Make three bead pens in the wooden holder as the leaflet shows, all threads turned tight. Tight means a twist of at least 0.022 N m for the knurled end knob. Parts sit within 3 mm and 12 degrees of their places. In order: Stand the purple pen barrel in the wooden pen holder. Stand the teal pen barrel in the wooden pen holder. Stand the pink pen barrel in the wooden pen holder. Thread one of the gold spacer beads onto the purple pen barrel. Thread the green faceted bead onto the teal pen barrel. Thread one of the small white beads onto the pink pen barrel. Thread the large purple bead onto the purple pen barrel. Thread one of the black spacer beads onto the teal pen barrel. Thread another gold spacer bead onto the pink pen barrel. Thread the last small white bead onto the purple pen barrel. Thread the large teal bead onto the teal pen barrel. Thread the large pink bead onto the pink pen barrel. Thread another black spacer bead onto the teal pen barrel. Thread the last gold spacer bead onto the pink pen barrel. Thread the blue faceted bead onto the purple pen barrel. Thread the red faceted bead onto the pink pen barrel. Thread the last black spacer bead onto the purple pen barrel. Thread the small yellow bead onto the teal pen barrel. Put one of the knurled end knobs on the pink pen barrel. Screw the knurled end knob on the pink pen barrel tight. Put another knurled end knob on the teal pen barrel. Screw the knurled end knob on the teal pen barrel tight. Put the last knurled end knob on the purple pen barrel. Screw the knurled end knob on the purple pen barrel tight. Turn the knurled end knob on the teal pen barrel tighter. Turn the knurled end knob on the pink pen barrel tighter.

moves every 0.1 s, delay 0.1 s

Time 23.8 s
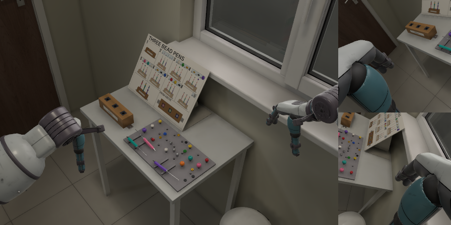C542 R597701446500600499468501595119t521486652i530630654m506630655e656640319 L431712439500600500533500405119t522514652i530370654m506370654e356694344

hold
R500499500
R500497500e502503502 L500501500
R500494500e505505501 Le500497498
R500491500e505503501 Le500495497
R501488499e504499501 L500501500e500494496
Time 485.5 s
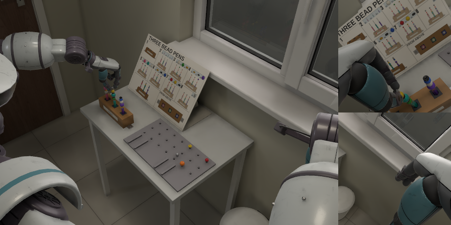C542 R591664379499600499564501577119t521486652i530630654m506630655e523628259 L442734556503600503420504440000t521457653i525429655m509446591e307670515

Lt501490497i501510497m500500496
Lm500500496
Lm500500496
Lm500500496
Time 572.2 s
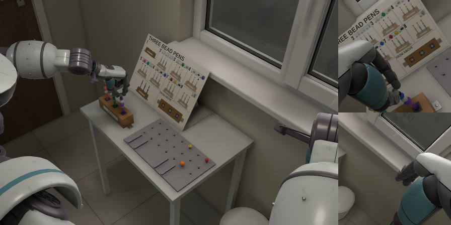C542 R591664379499600499564501577119t521486652i530630654m506630655e523628259 L452734543509599508420512441000t515453653i529429655m509445588e311675516

Lt502488498i501510497
Lt497499500i503500500
Lt495502500i504497500
Lt496503500i505496500
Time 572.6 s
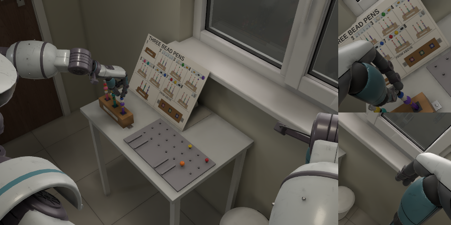C542 R591664379499600499564501577119t521486652i530630654m506630655e523628259 L452734543509599508420512441000t511448653i533434654m509445588e311675516

Lt499505500i501494500
Lt506508500i495492500
Lt512509500i489492501
Lt513507500i489494501
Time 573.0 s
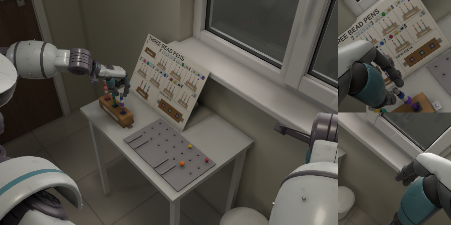C542 R591664379499600499564501577119t521486652i530630654m506630655e523628259 L452734543509599508420512441000t509453653i535428654m509445588e311675516

Lt509501500i493501500
Lt504493499i497508499
Lt502488498i501512498
Lt499488497i502512497
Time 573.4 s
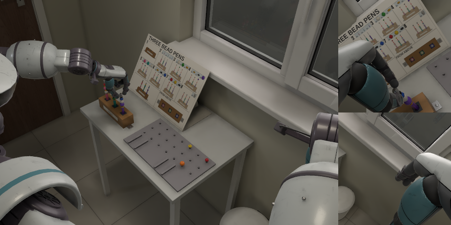C542 R591664379499600499564501577119t521486652i530630654m506630655e523628259 L452734543509599508420512441002t522457653i524425655m509445588e311675516

Li502510497
L500501500t498490497
Lt498490498i502510497
Lt498489498i504511497
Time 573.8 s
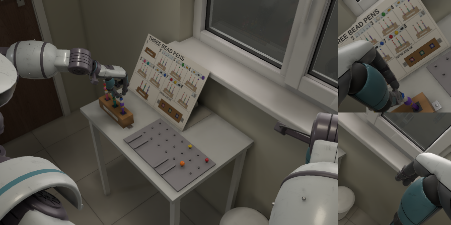C542 R591664379499600499564501577119t521486652i530630654m506630655e523628259 L452734543509599508420512441000t520455653i525428655m509445588e311675516

Lt498488498i504511497
Lt499487498i504511497
Li502511497
Lt502488498i502511497
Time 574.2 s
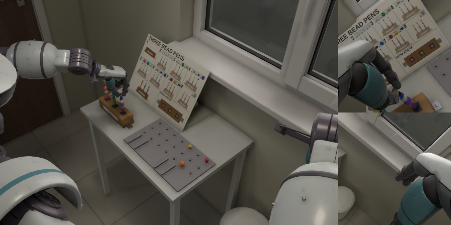C542 R591664379499600499564501577119t521486652i530630654m506630655e523628259 L452734543509599508420512441000t515452653i529430655m509445588e311675516

Lt497498500i502501500
Lt496501500i504499500
Lt495503500i505496501
Lt498504500i503495501
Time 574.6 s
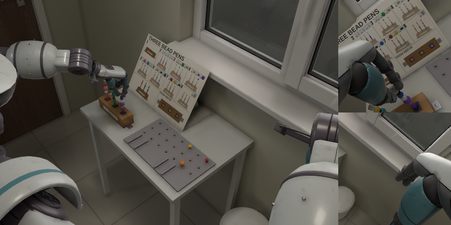C542 R591664379499600499564501577119t521486652i530630654m506630655e523628259 L452734543509599508420512441000t510449653i534433654m509445588e311675516

Lt503507500i497493500
Lt510508500i491492500
Lt513507500i488494500
Lt510503500i491498500
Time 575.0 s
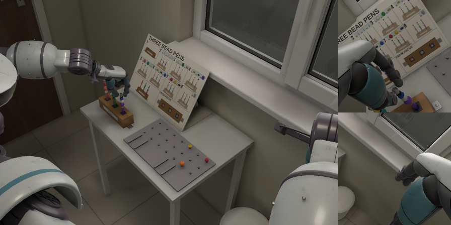C542 R591664379499600499564501577119t521486652i530630654m506630655e523628259 L452735543509599508420512441000t510454653i534427655m509445588e311675516

Lt506496499i496505499
Lt503490498i500510498
Lt501487497i501512497
Lt499490498
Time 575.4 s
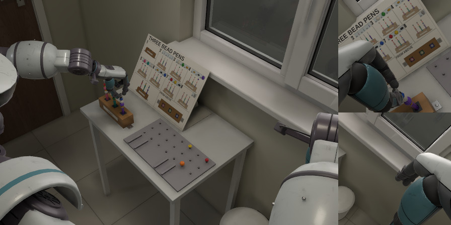C542 R591664379499600499564501577119t521486652i530630654m506630655e523628259 L452735543509599508420512441000t522456653i524427654m509445588e311675516

Li502510497
Lt499491497
hold
hold
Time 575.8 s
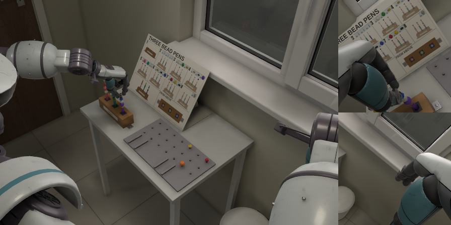C542 R591664379499600499564501577119t521486652i530630654m506630655e523628259 L452735543509599508420512441000t521455653i525427655m509445588e311675516

Lt500490497i502510497
Lt499490497
hold
hold
